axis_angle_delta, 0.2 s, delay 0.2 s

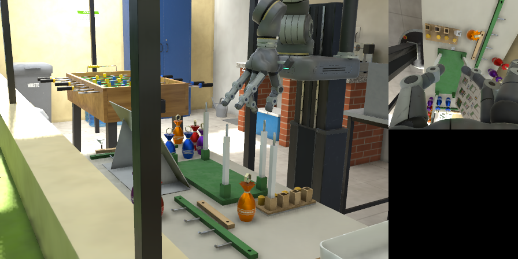R 406 282 325, 4 0 -100, 99 16 4, 38, tips 0 -32 176, 30 124 157, 0 30 178, -30 124 157. Base. Camera 1174 1334 551, -44 -87 -23, -89 45 1

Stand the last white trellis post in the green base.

position: 0.7 7.2 -2.5; rotation: 0.07 -0.06 -1.00 6.0; gripper: 3.7; thumb: 0.0 0.0 0.0; middle: 0.0 0.0 0.0; ring: 0.0 -0.1 0.0
